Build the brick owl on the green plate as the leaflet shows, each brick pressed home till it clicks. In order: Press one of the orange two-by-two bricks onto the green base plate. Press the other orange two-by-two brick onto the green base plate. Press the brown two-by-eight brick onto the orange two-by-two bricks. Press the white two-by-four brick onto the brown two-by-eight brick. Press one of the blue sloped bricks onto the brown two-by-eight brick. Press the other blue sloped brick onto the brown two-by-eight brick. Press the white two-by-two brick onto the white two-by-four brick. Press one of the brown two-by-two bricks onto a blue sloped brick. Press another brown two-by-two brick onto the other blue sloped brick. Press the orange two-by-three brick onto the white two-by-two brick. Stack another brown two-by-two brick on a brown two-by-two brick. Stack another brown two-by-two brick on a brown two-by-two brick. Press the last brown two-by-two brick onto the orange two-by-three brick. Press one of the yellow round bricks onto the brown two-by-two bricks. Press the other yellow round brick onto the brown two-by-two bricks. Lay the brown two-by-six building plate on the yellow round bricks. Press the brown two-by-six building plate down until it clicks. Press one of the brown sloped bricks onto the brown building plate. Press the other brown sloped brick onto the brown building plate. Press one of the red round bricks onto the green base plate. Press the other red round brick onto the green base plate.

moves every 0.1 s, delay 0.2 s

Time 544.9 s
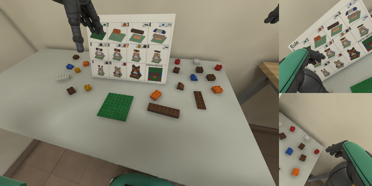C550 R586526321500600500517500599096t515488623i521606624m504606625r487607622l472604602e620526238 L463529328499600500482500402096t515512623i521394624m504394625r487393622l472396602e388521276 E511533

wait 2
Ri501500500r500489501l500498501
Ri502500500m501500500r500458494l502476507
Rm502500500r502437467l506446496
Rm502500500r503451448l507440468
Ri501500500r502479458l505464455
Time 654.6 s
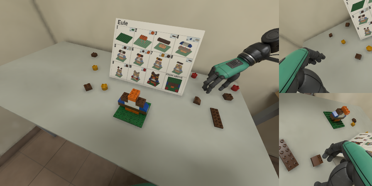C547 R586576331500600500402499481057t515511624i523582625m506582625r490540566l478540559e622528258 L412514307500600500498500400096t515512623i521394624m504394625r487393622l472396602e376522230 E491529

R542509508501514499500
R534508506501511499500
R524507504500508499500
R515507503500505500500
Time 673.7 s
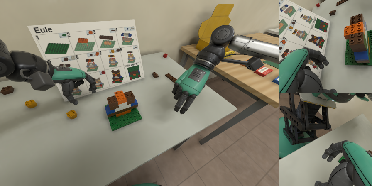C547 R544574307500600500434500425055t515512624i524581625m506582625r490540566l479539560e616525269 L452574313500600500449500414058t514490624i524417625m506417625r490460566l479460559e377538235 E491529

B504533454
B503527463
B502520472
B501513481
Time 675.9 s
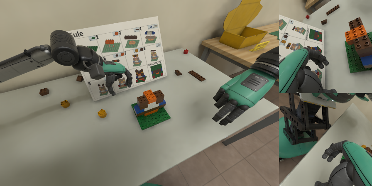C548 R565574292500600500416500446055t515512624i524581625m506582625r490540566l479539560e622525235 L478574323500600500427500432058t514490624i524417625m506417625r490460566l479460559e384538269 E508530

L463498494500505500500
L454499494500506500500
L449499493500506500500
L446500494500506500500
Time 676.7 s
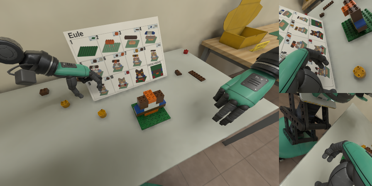C548 R565574292500600500416500446055t515512624i524581625m506582625r490540566l479539560e623525236 L447573319501600501419501442058t514490624i524417625m506417625r490460566l479460559e372531241 E508530

L445501507499505500500
L446502510500504500500
L447503512500504501500
L449505515500503501500
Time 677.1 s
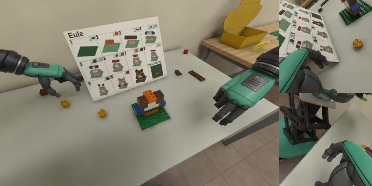C548 R565574292500600500416500446055t515512624i524581625m506582625r490540566l479539560e622525236 L421573321501600500414500449058t514490624i524417625m506417625r490460566l479460559e371528232 E508530

L450506518500503500500
L450508520
L451509522500502501500
L453511522
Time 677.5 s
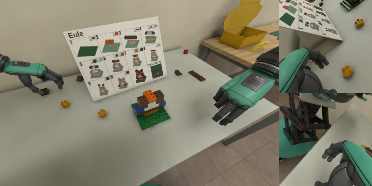C548 R565574292500600500416500446055t515512624i524581625m506582625r490540566l479539560e622525236 L401575326501600500412501453058t514490624i524417625m506417625r490460566l479460559e371529236 E508530

L457511521500501501500
L464510519e510508531
L471509517e512505528
L480508512
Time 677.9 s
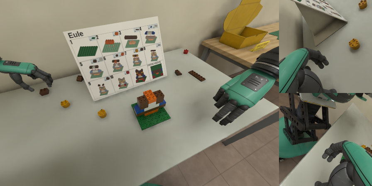C548 R565574292500600500416500446055t515512624i524581625m506582625r490540566l479539560e623525235 L378579336501600500410501456058t514490624i524417625m506417625r490460566l479460559e374534248 E508530

L488508507
L494505503
hold
hold
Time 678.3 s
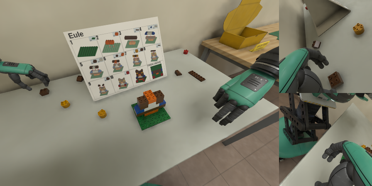C548 R565574292500600500416500446055t515512624i524581625m506582625r490540566l479539560e623525236 L369583342501600500410500456058t514490624i524417625m506417625r490460566l479460559e378536258 E508530

hold
hold
L502507500t501497500i500503500m500503500
L503513500t501495500i500505500m500505500
L502515500i500505500m500505500
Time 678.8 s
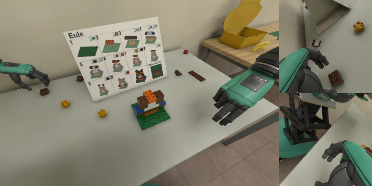C548 R565574292500600500416500446055t515512624i524581625m506582625r490540566l479539560e622525236 L368584342500600500410500456058t514490624i524417625m506417625r490460566l479460559e378536259 E508530

L501513500t500496500i500505500m500505500
L501510500t500496500i500505500m500505500
L501507500t500496500i500505500m500505500
L500504500t500496500i500505500m500505500
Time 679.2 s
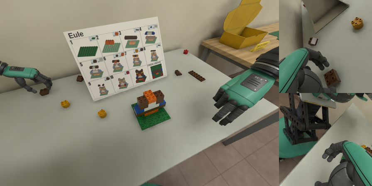C548 R565574292500600500416500446055t515512624i524581625m506582625r490540566l479539560e623525236 L369590342500600500410500456047t515485624i524423625m506423625r490460566l479460559e378538259 E508530

L500503500t500496500i500505500m500505500
Lt500496500i500505500m500505500
Lt500495500i500505500m500505500
Lt500495500i500505500m500505500
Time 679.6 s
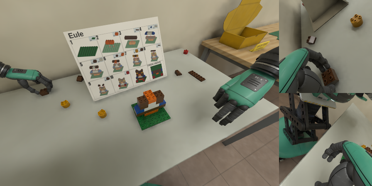C548 R565574292500600500416500446055t515512624i524581625m506582625r490540566l479539560e622525236 L370592342500600500410500456036t515480624i524430625m506430625r490460566l479460559e378538259 E508530

L500498499t499500500i500506500m500505500
L502494498t501486497i499506498m500506497r500500499l500500499
L505488497t502471491i498512496m500511495r500500497l500500497
L512483493t504460484i498516494m499515492
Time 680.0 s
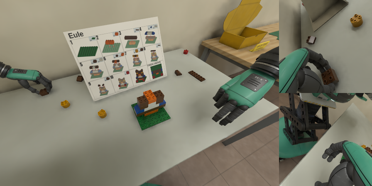C548 R565574292500600500416500446055t515512624i524581625m506582625r490540566l479539560e622525236 L370592342500600500410500456029t515478625i524434626m506434626r490460566l479460559e378538259 E508530

L520480489i498517494m499516493r500500497l500500498
L529477485t504462485i497519493m499519492r500500497l500500498
L535475482500501500500r500500497l501499498
L540474479r500500497l501499498
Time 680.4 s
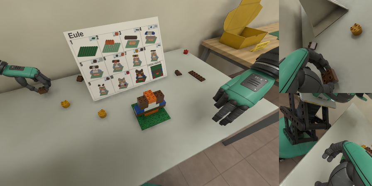C548 R565574292500600500416500446055t515512624i524581625m506582625r490540566l479539560e623525235 L373587340500600500410500456026t515475624i524435625m506435625r490460563l479460557e375536252 E508530

L544473477
L546474477500501499500r500499497l500500498
L547475478
L549478479500501499500e497499487
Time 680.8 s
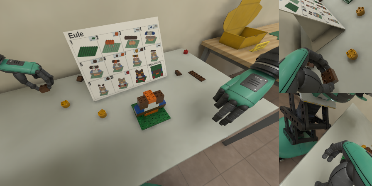C548 R565574292500600500416500446055t515512624i524581625m506582625r490540566l479539560e622525236 L391575331499600500410499456026t515475624i523435625m507435625r491460559l479459554e372531240 E508530

L550480480499502499500r499499499l500499499e500499492
L551483481e500498498
L553488482e500500501
L554490484500501500500r500499499l500500499
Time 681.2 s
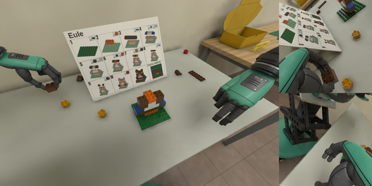C548 R565574292500600500416500446055t515512624i524581625m506582625r490540566l479539560e622525236 L412565322500600501409500458026t515475624i523435625m507435625r490459557l479459552e371529234 E508530

L555493486
L555495488500501499500
L556497489500502499500
L556499491
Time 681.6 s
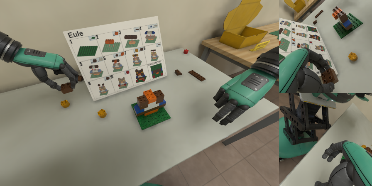C548 R565573292500600500416500446055t515512624i524581625m506582625r490540566l479539560e622525235 L435561315499600500409499459025t515475624i523435625m507435625r490458556l478458551e371529237 E508530

L557499493
L557500495500501499500e517506544
L557500496
L557499498
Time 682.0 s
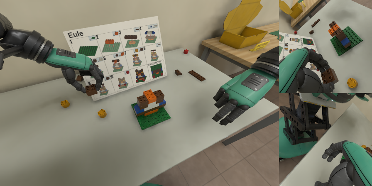C548 R565573292500600500416500446055t515512624i524581625m506582625r490540566l479539560e623524235 L459560311499600500408499461025t515475624i523435625m507435625r490458556l478459551e374532251 E508530

L557500499500501500500
L555500500
L552501501500501499500e538500539
L545502501
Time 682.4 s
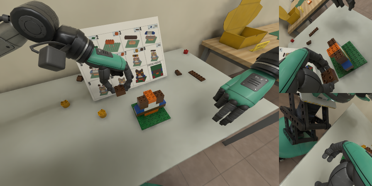C548 R565574292500600500416500446055t515512624i524581625m506582625r490540566l479539560e623525236 L484560310499600500407499462025t515475624i523435625m507435625r490458556l478459551e386535272 E508530

L537502501501501499500
L525505501
L514507501
L505505500
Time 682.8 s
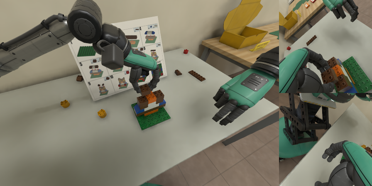C548 R565574292500600500416500446055t515512624i524581625m506582625r490540566l479539560e622525235 L503561310500600500407500464025t515475624i523435625m507435625r490458556l478459551e401535286 E508530

hold
hold
L500500500
L500501500
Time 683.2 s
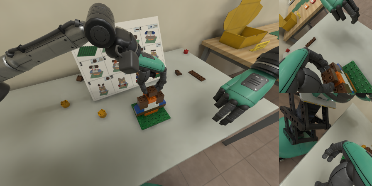C548 R565574292500600500416500446055t515512624i524581625m506582625r490540566l479539560e622525235 L507563310500600500407500464025t515475624i523435625m507435625r490458556l478459551e404536288 E508530

L499504499499500500500
L499506498498501499500
L499506499
L500504500
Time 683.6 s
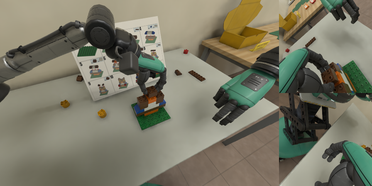C548 R565574292500600500416500446055t515512624i524581625m506582625r490540566l479539560e622525235 L507564310500600500407500464025t515475624i523435625m507435625r490458556l478459551e403536288 E508530

L502502499
hold
L500502498
L497502498
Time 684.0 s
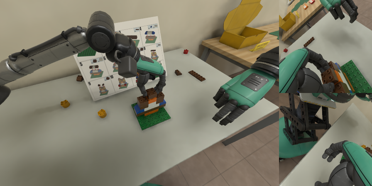C548 R565574292500600500416500446055t515512624i524581625m506582625r490540566l479539560e623525235 L507565310501600499406501465025t515475624i523435625m507435625r490458556l478459551e403537287 E508530

L498502500
L499502502
L500507502
L501511500
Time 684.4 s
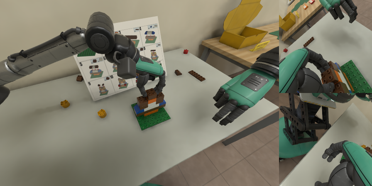C548 R565574292500600500416500446055t515512624i524581625m506582625r490540566l479539560e622525236 L507565310501600499406501465025t515475624i523435625m507435625r490458556l478459551e402538287 E508530

L500510499
L500508500
hold
hold
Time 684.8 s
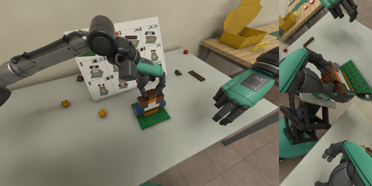C548 R565574292500600501416500446055t515512624i524581625m506582625r490540566l479539560e623525236 L507567310502600499406501465025t515475624i523435625m507435625r490458556l478459551e403538287 E508530

L500504500t502480494i499510497m499509496
L500500500t500501500i500501500m500501500
L500499500i500499500m500499500
L500498500t500501500i500498500m500499500
L499491500t500501500i500498500m500498500
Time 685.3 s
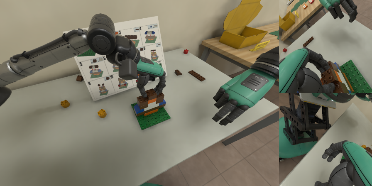C548 R565574292500600500416500446055t515512624i524581625m506582625r490540566l479539560e622525235 L507566309501600498406500465028t515478624i523434625m506435625r490458556l478459551e403538287 E508530

L497483500t500502500i500498500m500497500
L489477501500503500500t500506500i500492500m500491500r500500503l500500502e494489496
L478476503500507500500t500509500i500487500m500487500r500501504l500501503e486490491
L464484504500512500500t500509500i501488500m500488500r500503505l501502506e477497483
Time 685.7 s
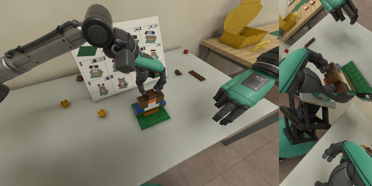C548 R565573292500600500416500446055t515512624i524581625m506582625r490540566l479539560e622525235 L506562310501600498406501465033t515480625i523431625m506431625r490458556l478459551e403537287 E508530

L452495505500516500500r500501506e471504476
L446503506500518500500i500497500l500500503e471505472
L446508506500518500500r500499503l500500502e474505472
L446510506500518501500i500499500r500500502l500500502
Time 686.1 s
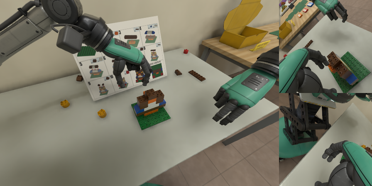C548 R565573292500600500416500446055t515512624i524581625m506582625r490540566l479539560e622524235 L490556312501600499401501483056t515489625i524418625m506418625r490460563l479461557e394535280 E508530

L446512506500518501500
L447512506500518501500
L447512506500518501500
L447512506500518501500
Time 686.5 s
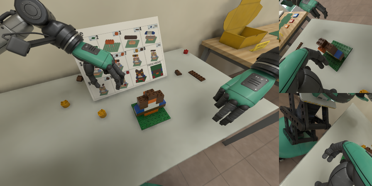C548 R565574292500600500416500446055t515512624i524581625m506582625r490540566l479539560e622525235 L467561314501600499400501510058t515490625i524417625m506418625r490460566l478460559e384537269 E508530

L446513506500518501500
L446512506500518501500
L446511505500519501500e497497495
L447512504500519501500
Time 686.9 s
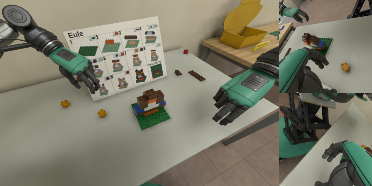C548 R565574292500600500416500446055t515512624i524581625m506582625r490540566l479539560e623525235 L447565317500600500405501532058t515490625i524417625m506418625r490460566l479460559e380538262 E508530

L448514504500518501500
L451520504500515501500
L457523504500512501500
L466525502500508501500
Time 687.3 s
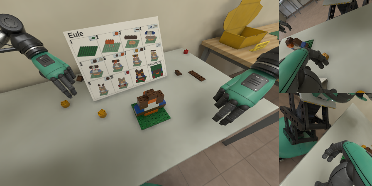C548 R565574292500600500416500446055t515512624i524581625m506582625r490540566l479539560e622525235 L425570319501600500417501556058t515490625i524417625m506418625r490460566l479460559e378537260 E508530

L475524501500505501500
L484520501
L491515501500501501500
L496509500
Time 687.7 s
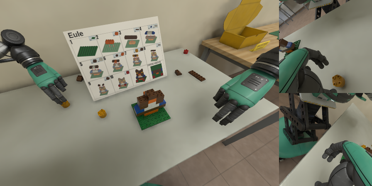C548 R565574292500600500416500446055t515512624i524581625m506582625r490540566l479539560e623525235 L409581320501600500425501566058t515490625i524417625m506418625r490460566l479460559e378539259 E508530

hold
hold
hold
hold
L503505500t500497500i500503500m500503500
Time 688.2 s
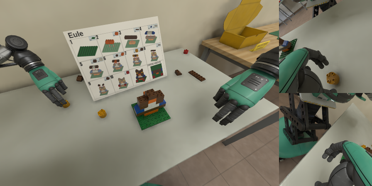C548 R565574292500600500416500446055t515512624i524581625m506582625r490540566l479539560e622525235 L407584320500600500426500567058t515490625i524417625m506418625r490460566l479460559e378539259 E508530

L505512500t500491500i500508500m500509500
L504514500t500488500i500512500m500512500
L503513500t500489500i500512500m500512500
L502510500t500489500i500506500m500506500
L500507499t500497500i500506500m500505500
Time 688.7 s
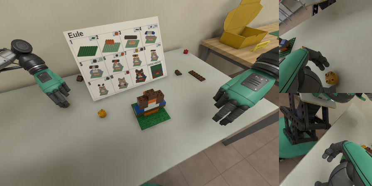C548 R565574292500600500416500446055t515512624i524581625m506582625r490540566l479539560e622525235 L409588320500600500426500567042t515482625i524425626m506426626r490460566l479460559e378540259 E508530

L500504499t500496500
L500502500t501488496i499507498m500506497r500500499l500500499
Lt502474491i498511496m499511495r500500497l500500498
Lt503471490i498513496m499512495l501500497
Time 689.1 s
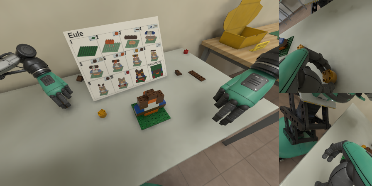C548 R565574292500600500416500446055t515512624i524581625m506582625r490540566l479539560e622525236 L409592320500600500426500567028t515475625i524433626m506433626r490460566l479460559e378541259 E508530

Lt503474491r500500497
L500499499t503474491i498514496m500513496r500500497l501499498
L501495499t503475492m500512496r500500497l500500498
L504489499t502477493i498513497m500511496r500500497l500500498
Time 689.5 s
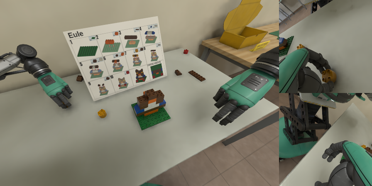C548 R565574292500600500416500446055t515512624i524581625m506582625r490540566l479539560e622525235 L409592320500600500426500567024t515473624i524433625m506434625r490460563l479460557e378541259 E508530

L510482499500501500500t502480494i499511497m500510496r500500497l500500498
L517478499t501483495i499509497m500508497l500499498
L525473498500502500500t501486496i499508498m500507498r500499498l500499498
L530470498t501488497i499507498m500506498l500499498e504494509
